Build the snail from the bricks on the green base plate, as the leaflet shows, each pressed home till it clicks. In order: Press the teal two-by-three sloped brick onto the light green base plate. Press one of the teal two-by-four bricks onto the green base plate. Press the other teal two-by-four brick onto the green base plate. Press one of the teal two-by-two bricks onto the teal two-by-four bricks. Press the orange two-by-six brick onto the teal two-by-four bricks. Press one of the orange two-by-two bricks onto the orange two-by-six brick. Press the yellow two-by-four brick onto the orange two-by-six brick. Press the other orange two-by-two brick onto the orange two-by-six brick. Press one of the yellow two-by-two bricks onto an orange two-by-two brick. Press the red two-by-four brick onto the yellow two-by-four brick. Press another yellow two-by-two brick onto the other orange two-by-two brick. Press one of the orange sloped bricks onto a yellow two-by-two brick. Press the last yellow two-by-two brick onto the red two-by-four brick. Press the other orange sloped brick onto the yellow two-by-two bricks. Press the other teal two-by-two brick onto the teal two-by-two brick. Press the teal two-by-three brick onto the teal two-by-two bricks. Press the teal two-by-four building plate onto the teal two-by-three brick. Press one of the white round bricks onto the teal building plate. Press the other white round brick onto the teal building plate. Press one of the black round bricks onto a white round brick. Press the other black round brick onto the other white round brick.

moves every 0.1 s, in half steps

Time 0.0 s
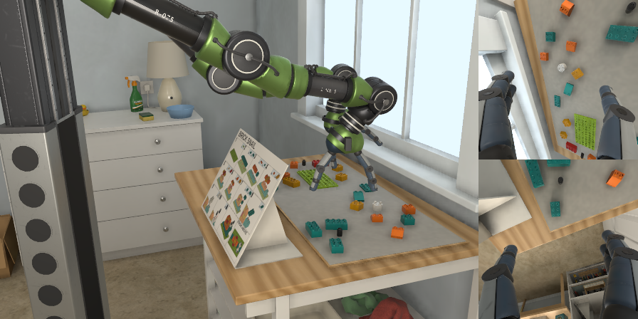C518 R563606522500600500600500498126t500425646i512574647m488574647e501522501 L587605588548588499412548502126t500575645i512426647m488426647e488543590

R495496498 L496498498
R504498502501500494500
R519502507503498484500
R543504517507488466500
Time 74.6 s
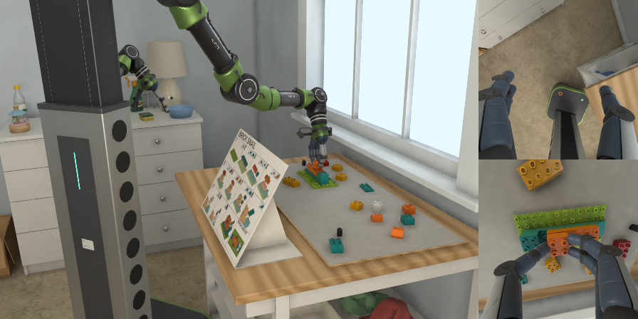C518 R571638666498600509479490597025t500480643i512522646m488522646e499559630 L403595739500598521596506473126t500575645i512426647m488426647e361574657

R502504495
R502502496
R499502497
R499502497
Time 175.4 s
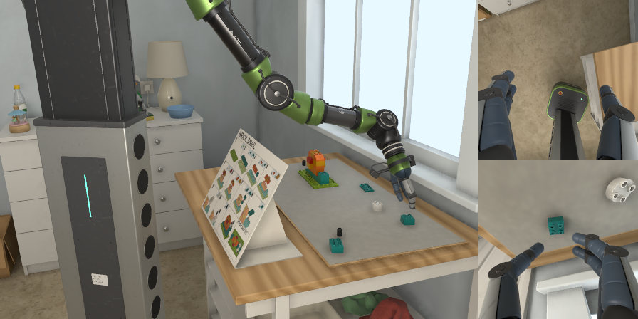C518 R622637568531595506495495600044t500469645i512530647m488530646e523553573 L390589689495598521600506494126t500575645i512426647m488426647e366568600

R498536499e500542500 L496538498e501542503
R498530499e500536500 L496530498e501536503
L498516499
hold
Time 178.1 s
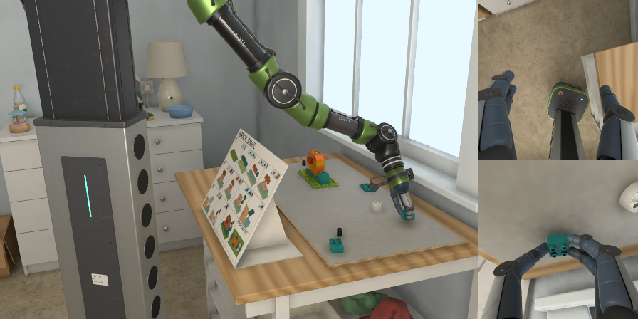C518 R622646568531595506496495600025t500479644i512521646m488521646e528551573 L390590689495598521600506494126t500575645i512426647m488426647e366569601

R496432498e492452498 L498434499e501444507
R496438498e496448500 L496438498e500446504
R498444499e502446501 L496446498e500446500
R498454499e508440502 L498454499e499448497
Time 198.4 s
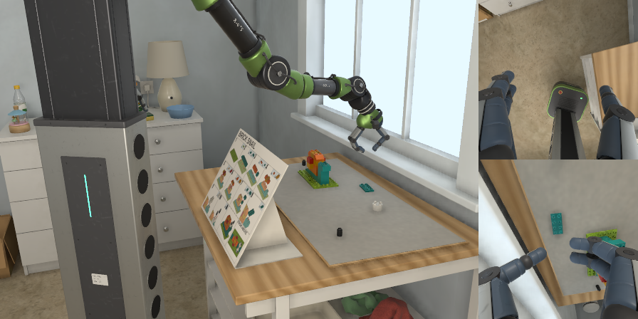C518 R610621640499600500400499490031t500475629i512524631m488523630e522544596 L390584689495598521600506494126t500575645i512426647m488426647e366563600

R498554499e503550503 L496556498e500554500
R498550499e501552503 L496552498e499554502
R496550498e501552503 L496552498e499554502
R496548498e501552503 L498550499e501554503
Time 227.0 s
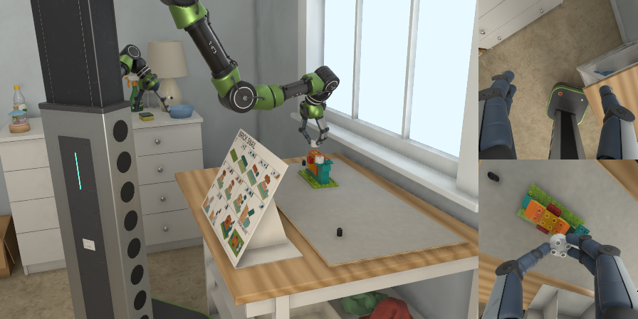C518 R570617664510599496574490434021t500481644i512520646m488520646e499563618 L405595738500598521596506473126t500575645i512426647m488426647e362574656

R557524434496528505500
R534526459498518504500
R515524481
R506518492
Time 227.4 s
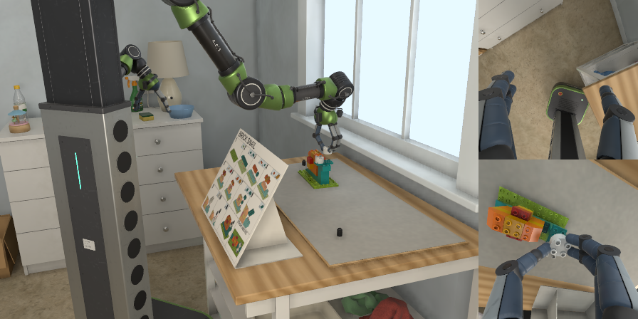C518 R577621655506600493566491425021t500481644i512520646m488520646e504561616 L405594738500598521596506473126t500575645i512426647m488426647e362574656

R499512497
R498504499499500497500
hold
hold
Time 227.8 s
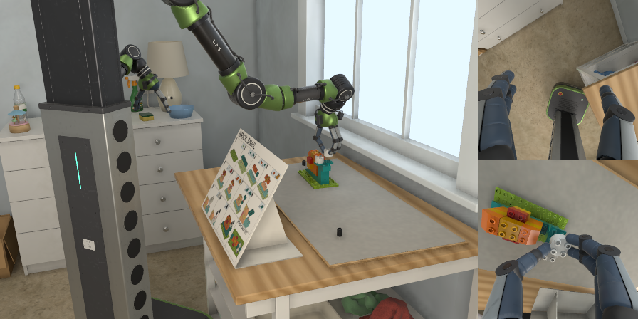C518 R578623655506600493565490425021t500481644i512520646m488520646e505561616 L405595738500598521596506473126t500575645i512426647m488426647e362574656

hold
hold
hold
hold
R496498500t500528487i500474489m500474489
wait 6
R499500502498502499500
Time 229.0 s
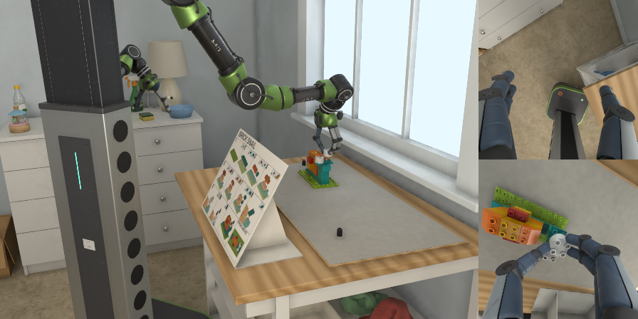C518 R578623655506600493565490425021t500481644i512519646m488520646e504561616 L405595738500598521596506473126t500575645i512426647m488426647e362574656

R500502504496502498500
R500510504
R499516502
R496520500
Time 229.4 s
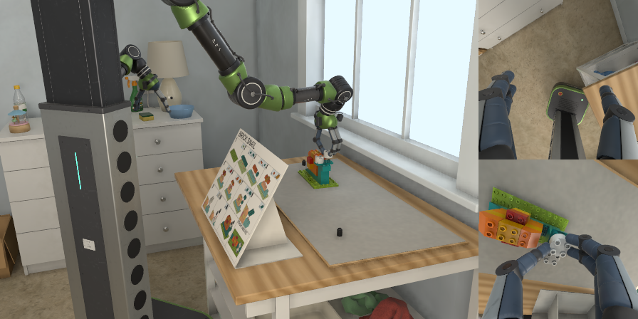C518 R578625656507599491564489424021t500481644i512519646m488520646e505560617 L405595738500598521596506473126t500575645i512426647m488426647e362574656

R496518498
R495514498
R495510498
R496506498
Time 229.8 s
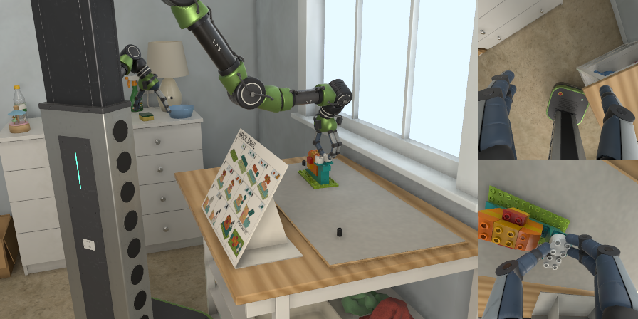C518 R578628656507599491564489424021t500481644i512519646m488520646e504561617 L405594738500598521596506473126t500575645i512426647m488426647e362574656

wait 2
R498502499
R498506499
R496510498
R495514498
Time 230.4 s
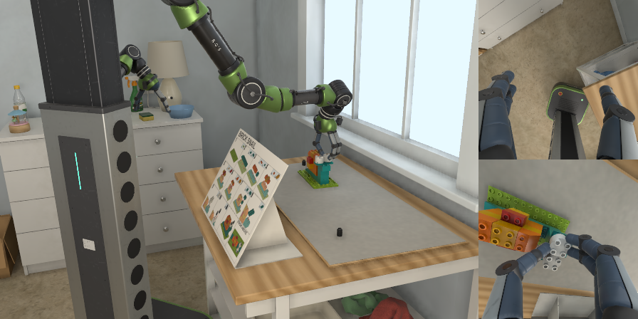C518 R578628656507599491564488424021t500481644i512519646m488520646e505560617 L405594738500598521596506473126t500575645i512426647m488426647e362574656

R493518497
R493518497t500527487m500474488
hold
hold
R496506498499500502500t500521491i500480492m500480492
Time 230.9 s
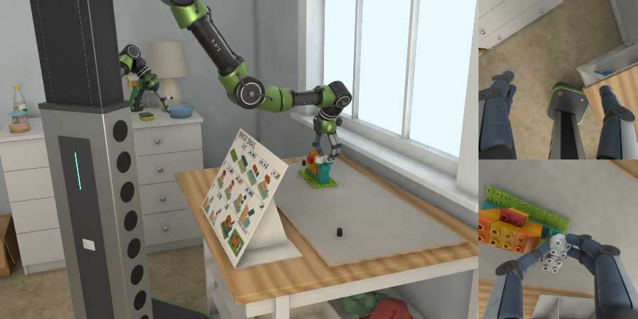C518 R577629656508599491564488424021t500481644i512519646m488520645e504561617 L405595738500598521596506473126t500575645i512426647m488426647e362574657

R498498499t500507498i500493498m500493498
R500496500t500499500i500501500m500501500
R498492499t500498500i500502500m500502500
R498470499t500497500i500503500m500502500
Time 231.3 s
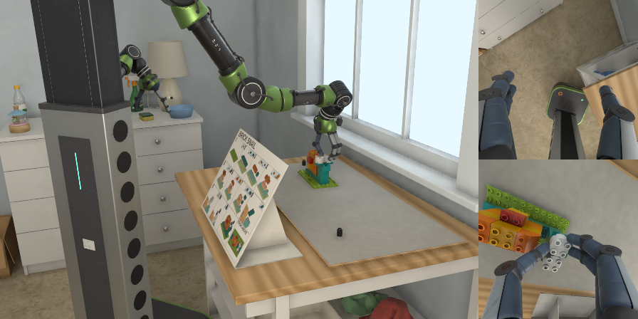C518 R578629656507599491564488424026t500479644i512521646m488522646e505560617 L405595738500598521596506473126t500575645i512426647m488426647e362574657

R497446501500502500500t500500499i500499500m500499500
R494438517500510500500t500499500i500501500m500501500
R487448538500524500500t500498501i500503500m500502500
R479468579500548500500t500496501
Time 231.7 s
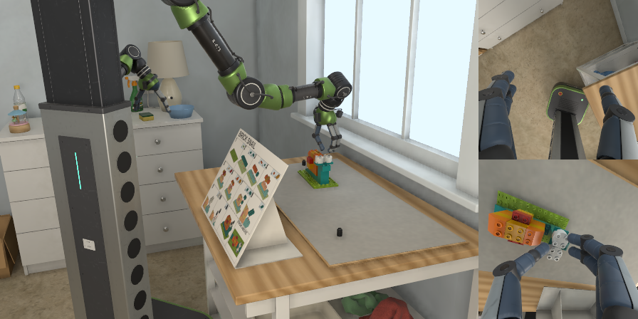C518 R577621657507599490562488422028t500478644i512522646m488523646e504561618 L405594738500598521596506473126t500575645i512426647m488426647e362574656

R471484616502572501500t500496501m500502500
R467498645503590499500m500502501
R463508659503598499500
R461518662503600497500i500501500
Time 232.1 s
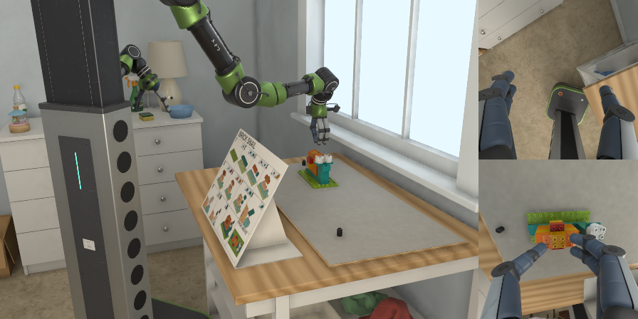C518 R572619679501599488519488402035t500474645i512525646m488526647e500561625 L405595738500598521596506473126t500575645i512426647m488426647e362574657

R460528660503598497500
R463538648504592495500
R469546631504582495500
R477542599504562495500
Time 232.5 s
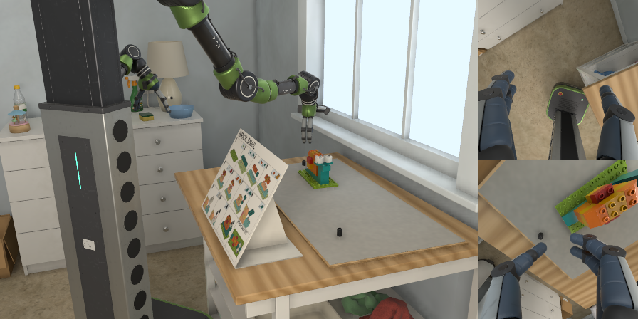C518 R566625704496599489465488407035t500473645i512526646m488526647e499557636 L405595738500598521596506473126t500575645i512426647m488426647e362574656

R484530569503542497500
R490516537503522497500
hold
hold
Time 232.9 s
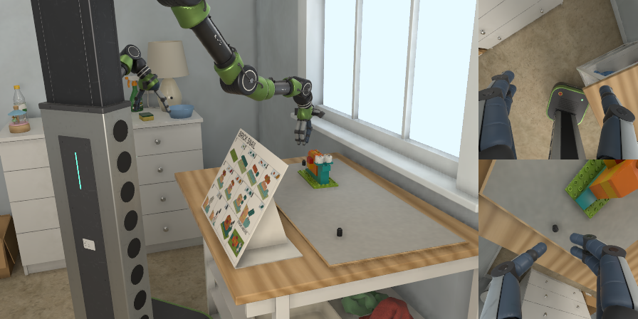C518 R564629714495600491449490415035t500473645i512526646m488526647e499554642 L405595738500598521596506473126t500575645i512426647m488426647e362574656

hold
hold
hold
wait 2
R500498496
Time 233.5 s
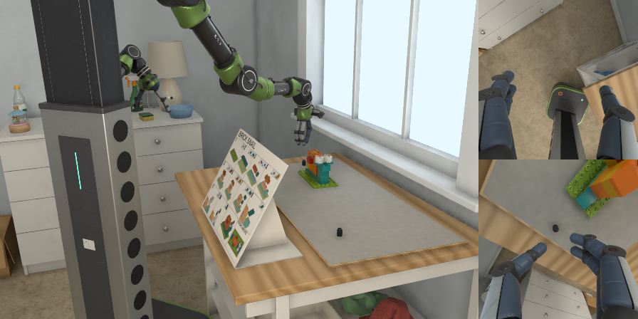C518 R564630714495600492449491415035t500473645i512526646m488526647e499554642 L405595738500598521596506473126t500575645i512426647m488426647e362574656

hold
hold
hold
hold
R500502500 L498504499
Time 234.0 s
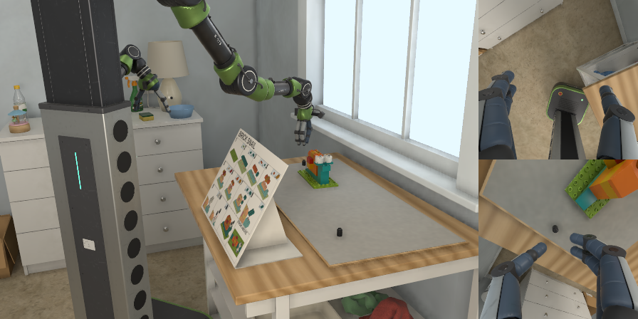C518 R564630713495600492449491415035t500473645i512526646m488526647e499554642 L405595738500598521596506473126t500575645i512426647m488426647e362574656

R500516500e505512504 L498516499e501518503
R498534499e505530504 L499536497e501536503
R497550497e503546503 L499552497e500550500
R497556497e503548503 L499558497e500552500
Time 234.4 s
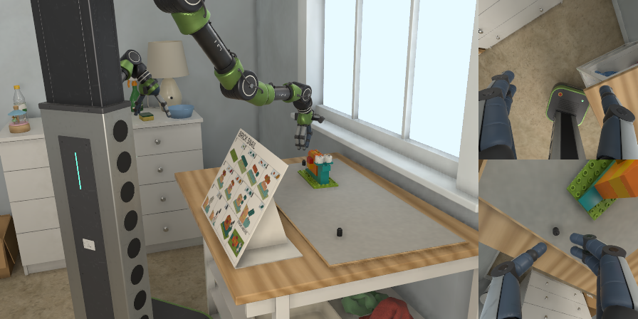C518 R564636713495600492449491415035t500473645i512526646m488526647e499558642 L405601738500598521596506473126t500575645i512426647m488426647e362578656

R498552499e503548503 L498552499e501552503
R498538499e501546503 L498538499e502548505
hold
hold
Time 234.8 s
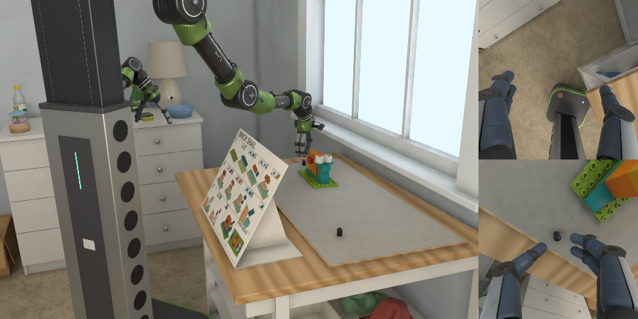C518 R564642713495600492449491415035t500473645i512526646m488526647e499566642 L405607738500598521596506473126t500575645i512426647m488426647e362586656

hold
hold
R496522498500502500500t500501501i500498501m500497500
R496542498t500504501i500496501m500495500
R496548498t500504500i500495500
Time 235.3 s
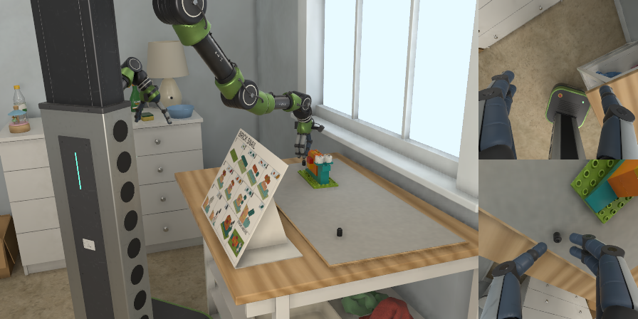C518 R564645713495600492448490415032t500475646i512525647m488524647e500566642 L405607738500598521596506473126t500575645i512426647m488426647e362586656

R498538499t500507498i500494499m500494499
R498522499t500504500m500497500
R499512497t500504500i500495500m500495500
Rt500503501i500496500m500496500
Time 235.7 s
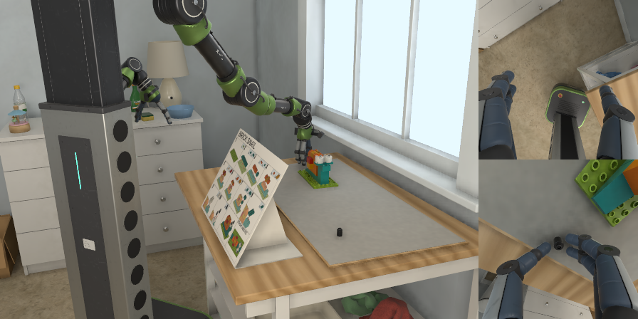C518 R564651713495600492448490415021t500480645i512519646m488519647e501564644 L405607738500598521596506473126t500575645i512426647m488426647e362586656

Rt500504500i500496500m500495500
Rt500505500i500495500m500495500
R498498499t500505500m500495500
Rt500505500i500495500m500495500
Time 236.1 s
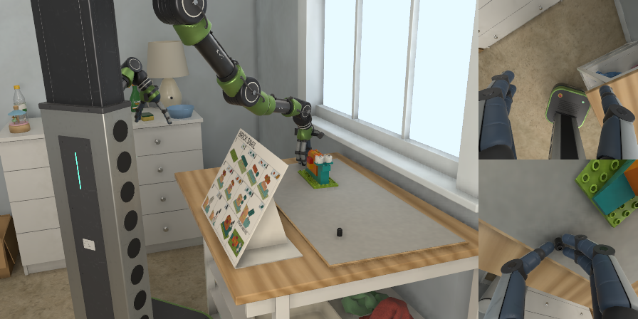C518 R564651713495600492448491415010t500486645i512514647m488513647e501564644 L405607738500598521596506473126t500575645i512426647m488426647e362586656

Rt500508497i500494498m500494498
Rt500516492i500487495m500487495
Rt500519490i500485493m500485493
Rt500515493i500486494m500488495
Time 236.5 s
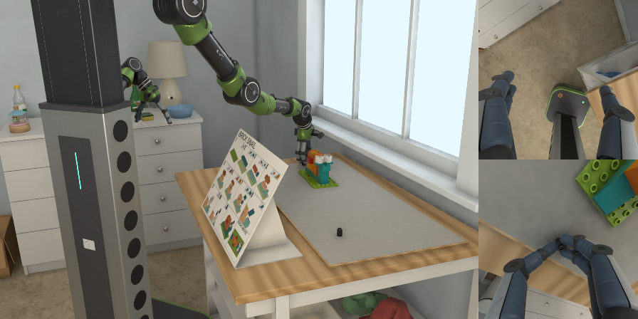C518 R564651713495600492448491415003t500490644i512512646m488508645e501564644 L405607738500598521596506473126t500575645i512426647m488426647e362586656

Ri500485494
Rm500492497
hold
R498494499t500513494i500486494 L496496498
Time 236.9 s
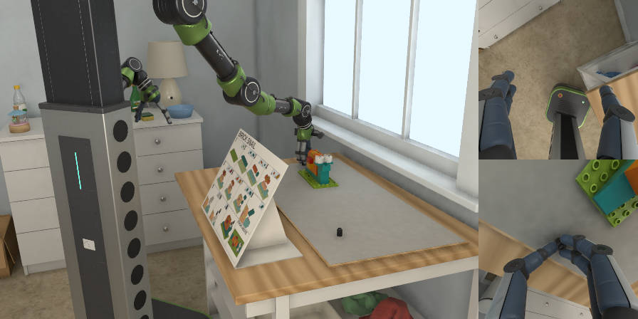C518 R564651713495600492448491415002t500490644i512512646m488508645e501564644 L405607738500598521596506473126t500575645i512426647m488426647e362586656

R498484499e503482503 L496486498e501486503
R499468497t500512495m500492497e505466504 L498470499e501470503
R499452497e503450503 L499452497e501454503
R499438497e502446501 L499438497e502448505
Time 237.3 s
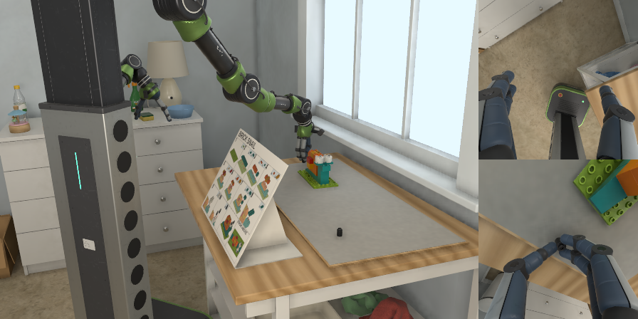C518 R564647714495600492448490415003t500490644i512512646m488508646e501561644 L405603738500598521596506473126t500575645i512426647m488426647e362583656

R496432498t500512495m500493497e500446500 L499434497e503446508
R496436498t500511495i500487494e500444500 L498436499e502446505
R496438498m500494497e501444503 L498440499e502444505
R499442497e503440503 L498444499e501444503
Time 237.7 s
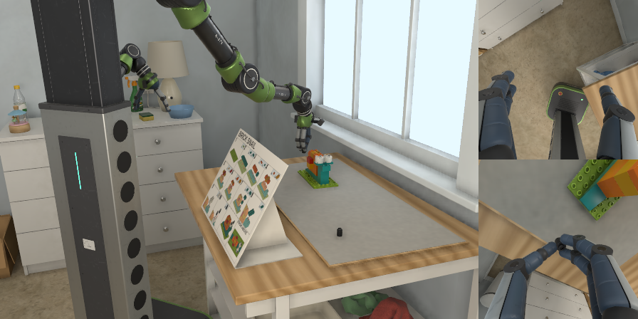C518 R564637714495600492448491415003t500490644i512512646m488508646e500552643 L405593738500598521596506473126t500575645i512426647m488426647e363573657

R499442497e505440504 L498444499e501444503
R499444497e505440504 L499444497e501444503
R498442499e505440504 L499444497e501446503
R498444499e505442504 L499446497e501446503
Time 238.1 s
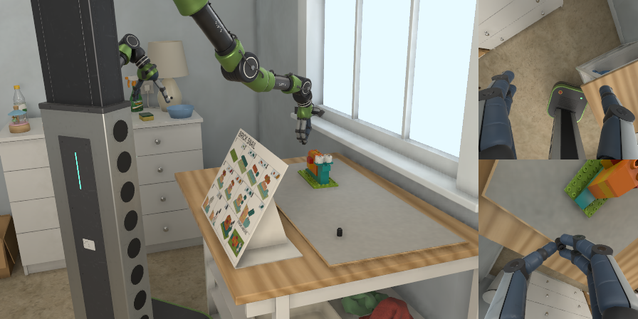C518 R564627713495600492448490415003t500490644i512512646m488508645e500543643 L405583738500598521596506473126t500575645i512426647m488426647e363564657

R498448499e505440504 L498450499e500446500
R496460498e507438508 L498462499e499448497
R497476497 L498476499
hold
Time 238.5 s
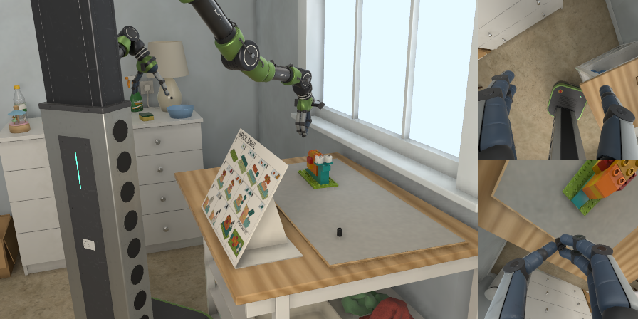C518 R564620714495600492448490415003t500490644i512512646m488508645e501533644 L405576738500598521596506473126t500575645i512426647m488426647e362555656

R499496497
hold
hold
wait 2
R502494477500502500500
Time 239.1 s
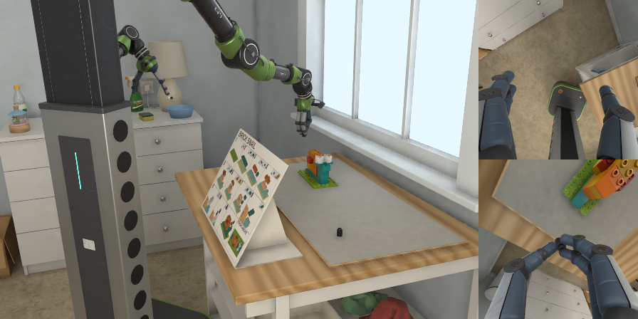C518 R564620713495600492448491415003t500490644i512512646m488508645e501533644 L405576738500598521596506473126t500575645i512426647m488426647e362555656

R509494451500506500500
R522492409500514500500
R532488376500518500500i500486494
R539486348500522500500
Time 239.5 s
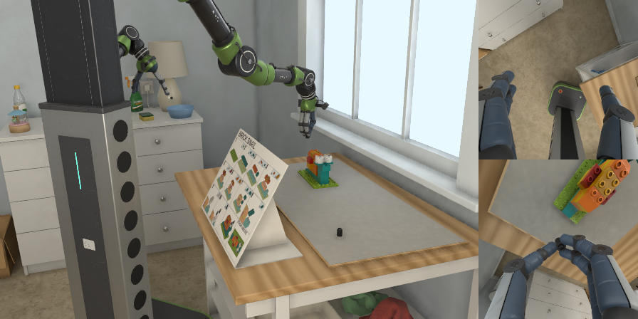C518 R567619705495600492444491418003t500490644i512512646m488508645e498539635 L405576738500598521596506473126t500575645i512426647m488426647e362555656

R541486338500524500500
R541486334500526500500
R542488337499526502500 L498500499
R539494346497524501500
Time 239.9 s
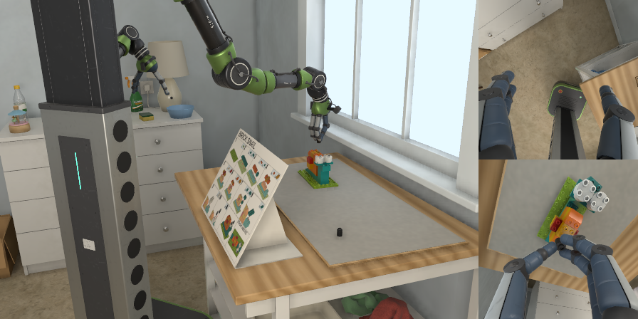C518 R575617675493600494432491428003t500490644i512512646m488508645e493546621 L405576738500598521596506473126t500575645i512426647m488426647e362555656

R535504362498520499500
R526514395498514499500
R515520430498510499500
R508520464
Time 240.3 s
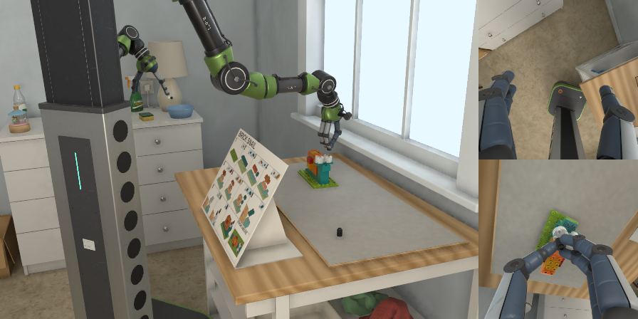C518 R580618655493600494425491435003t500490644i512512646m488508645e492548614 L405576738500598521596506473126t500575645i512426647m488426647e362555656

R500518485
R500512496
hold
R498500499
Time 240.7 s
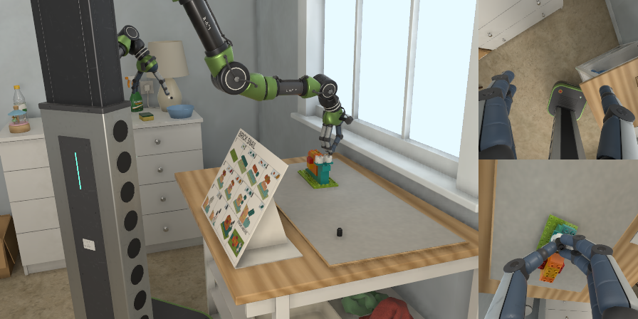C518 R581621653493600493424490435003t500490644i512512646m488508645e492548614 L405576738500598521596506473126t500575645i512426647m488426647e362555657

hold
hold
Rt500510496i500485493m500494498
hold
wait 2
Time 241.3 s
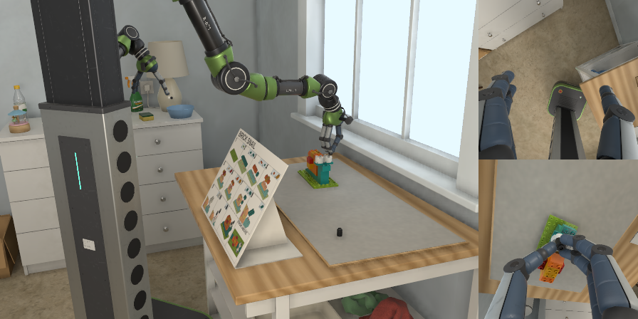C518 R581621653493600493424490435003t500490644i512511646m488508646e492548614 L405576738500598521596506473126t500575645i512426647m488426647e362555656

hold
Ri500486494m500495498
Rt500510496
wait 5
R499502502498500504500
R503504503496500505500
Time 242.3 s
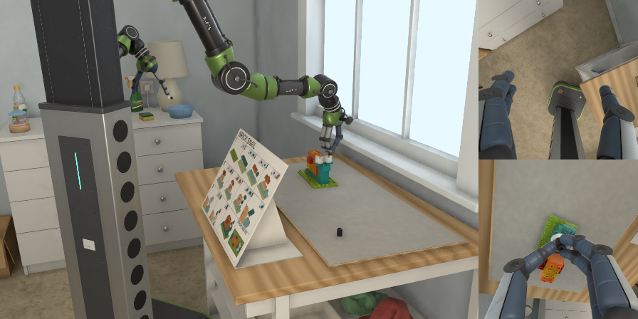C518 R581622654492599493424489436003t500489644i512511646m488508646e493548614 L405576738500598521596506473126t500575645i512426647m488426647e362555656

R503506503
R501506503
R497504501500492500500
R496502500500484500500
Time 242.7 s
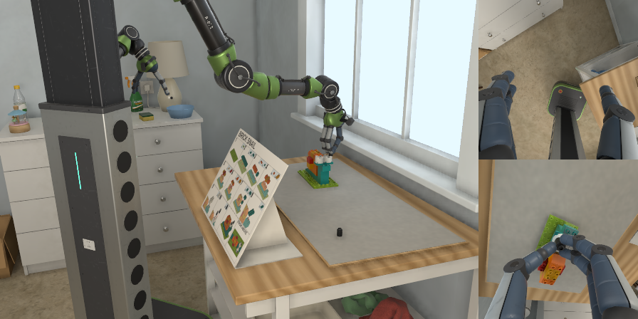C518 R581623654491599491426487434003t500489644i512511646m488508646e495547615 L405576738500598521596506473126t500575645i512426647m488426647e362555656

R496500500500478500500t500509497i500487494m500496499
R496500500500482500500
R498500499500500500500
R501500498500520500500t500508496i500488494m500497498
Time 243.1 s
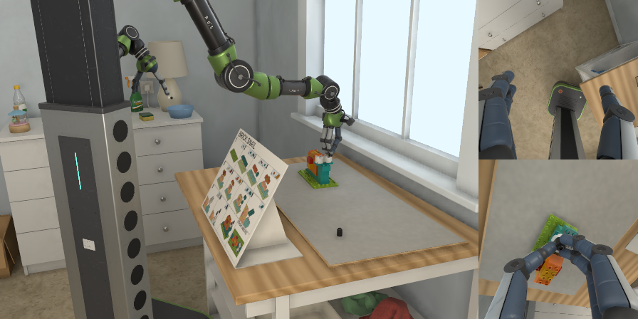C518 R581623654491599491430487429003t500489645i512511646m488508646e495547615 L405576738500598521596506473126t500575645i512426647m488426647e362555656

R501500498500522500500t500508497i500489495
Rt500507497m500498499
R498498499500506500500t500508497i500488495m500497499
Rt500510496i500487494m500496498
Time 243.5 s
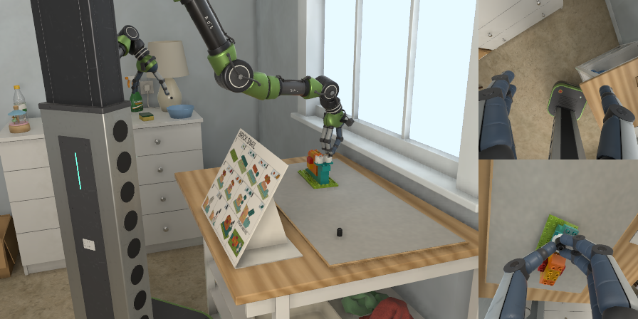C518 R581623654490599491425487436003t500489645i512511646m488508646e495547615 L405576738500598521596506473126t500575645i512426647m488426647e362555656

hold
hold
R498500499500492500500
R496502498500476500500
R496502500500464500500
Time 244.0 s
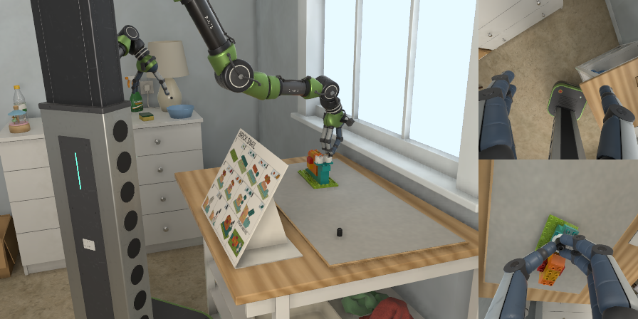C518 R581623654490599491427487433003t500489645i512511646m488508645e495547615 L405576738500598521596506473126t500575645i512426647m488426647e362555656

R494502499500456500500
hold
R496504498500498500500
R496504498500526500500
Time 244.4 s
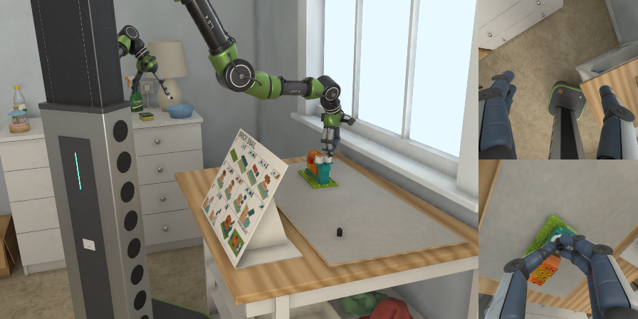C518 R581624654492599489440487421003t500489645i512511646m488508645e496546615 L405576738500598521596506473126t500575645i512426647m488426647e362555656

R496504498500542500500
Rt500511496i500486494m500495499
R496502498500502500500t500511495
R496502498500474500500m500495498
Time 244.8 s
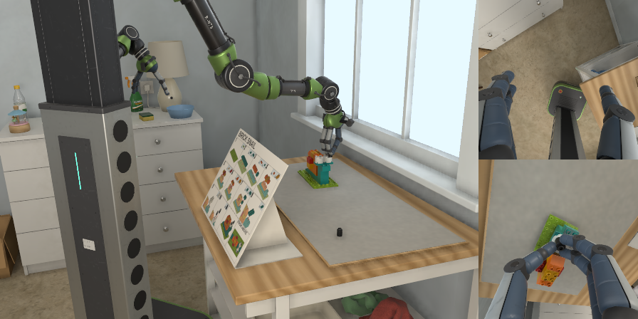C518 R581624654491599490428487431003t500489645i512511645m488508646e495547615 L405576738500598521596506473126t500575645i512426647m488426647e362555656

R496504498500458500500t500510495i500487494m500496498
hold
R496502498500500500500
R496502498500526500500t500511495i500485493m500495498
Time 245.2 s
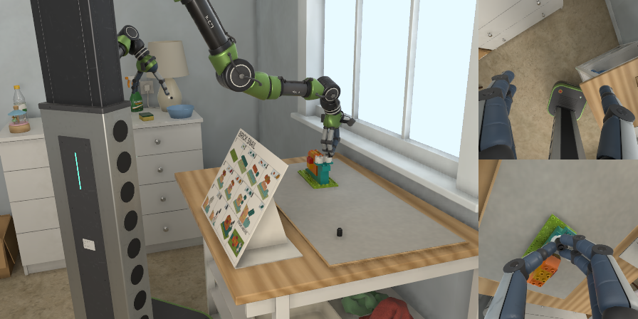C518 R581624654492599489441487421003t500490644i512511645m488508645e496546615 L405576738500598521596506473126t500575645i512426647m488426647e362555656

R498502499500542500500t500513495i500484493m500494498
R498504499502538501500t500514494m500493497
R498504499503526499500
Rt500513494
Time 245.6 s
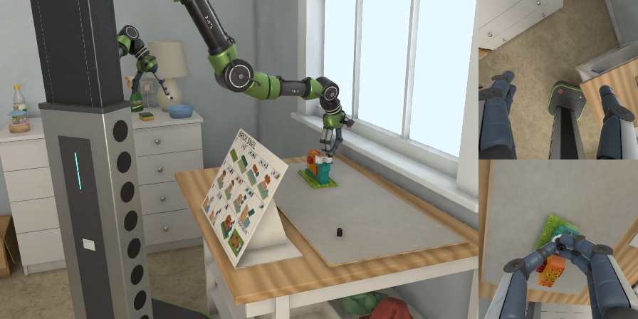C518 R581624654490599491426487434002t500490644i512511645m488508645e495547615 L405576738500598521596506473126t500575645i512426647m488426647e362555656

R496502498
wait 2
R498498499t500509496i500488495m500495498
R500498500t500503499i500496499m500498500
Rt500499500i500501500m500501500
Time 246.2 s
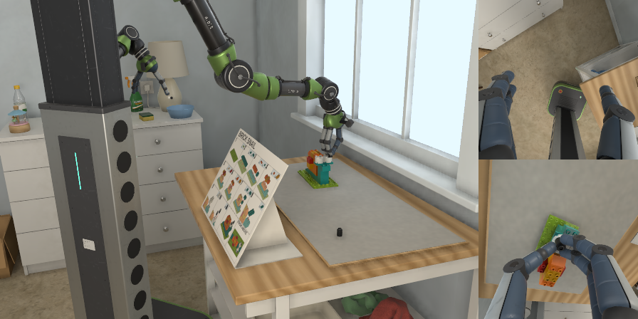C518 R581624654490599492425487435004t500489644i512512646m488508646e495547615 L405576738500598521596506473126t500575645i512426647m488426647e362555657

R500496500t500498500i500502500m500502500
Rt500497500i500503500m500503500
R498492499t500496500i500504500m500504500
R498470499t500493500i500507500m500511500
R498446495t500495501
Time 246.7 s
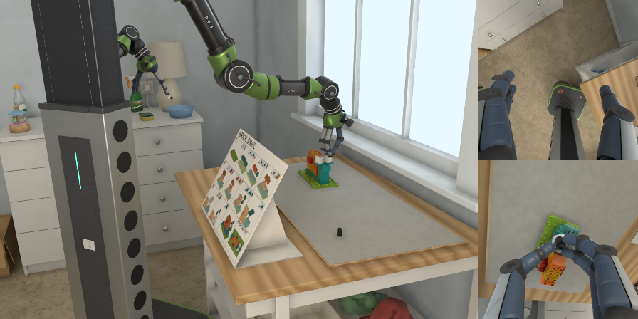C518 R581623655491599492425487436014t500484644i512517646m488514646e495547615 L405576738500598521596506473126t500575645i512426647m488426647e362555656

R496438480t500494501m500508501
R492446459500498500500
R485472416500494500500m500501501
R483494378500488500500
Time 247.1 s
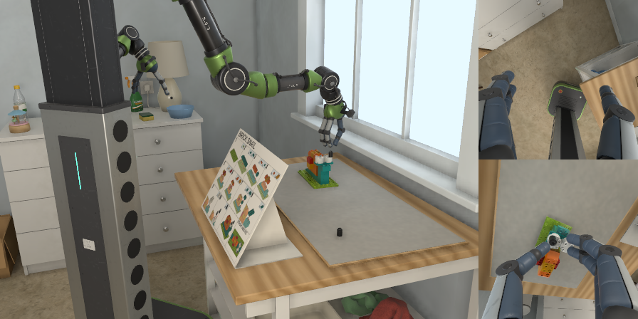C518 R581614649491599492425488435025t500479645i512521646m488521647e491549612 L405576738500598521596506473126t500575645i512426647m488426647e362555656

R478518347500486500500
R478532336500486500500
R475540333500486500500
R475542333500486500500
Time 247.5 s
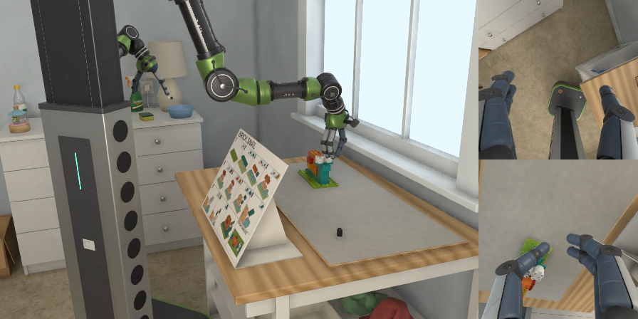C518 R578617626492599492430488430025t500478645i512521646m488521647e484552603 L405576738500598521596506473126t500575645i512426647m488426647e362555656

R475544333501486498500
R477544333501486498500
R477544333501486498500
R475542333500486500500
